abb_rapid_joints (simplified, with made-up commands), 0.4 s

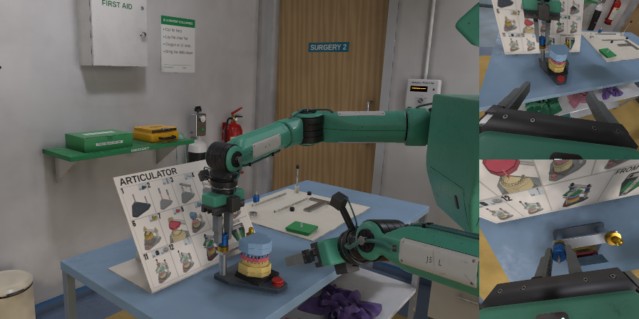R joints 88 6 -96 64 -90 83 -87, 686 31 120, 0 0 -100, -57 -82 0, 25. L joints 46 78 -69 136 60 -21 8, 466 193 156, 50 -71 -50, -82 -57 -1, 110. Torso joints 691. Base. Camera 538 1056 540, 10 -97 -21, -99 -11 3
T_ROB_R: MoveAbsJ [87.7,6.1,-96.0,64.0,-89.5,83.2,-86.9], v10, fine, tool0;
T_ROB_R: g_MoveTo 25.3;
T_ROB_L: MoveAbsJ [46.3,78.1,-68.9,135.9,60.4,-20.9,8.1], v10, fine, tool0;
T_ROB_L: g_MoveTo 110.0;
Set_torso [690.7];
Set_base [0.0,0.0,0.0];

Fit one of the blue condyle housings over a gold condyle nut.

T_ROB_R: MoveAbsJ [87.5,6.1,-96.1,64.1,-89.7,82.9,-86.8], v10, fine, tool0;
T_ROB_R: g_MoveTo 0.4;
T_ROB_L: MoveAbsJ [46.3,78.1,-68.9,135.8,60.5,-20.9,8.0], v10, fine, tool0;
Set_base [0.0,-0.1,0.0];
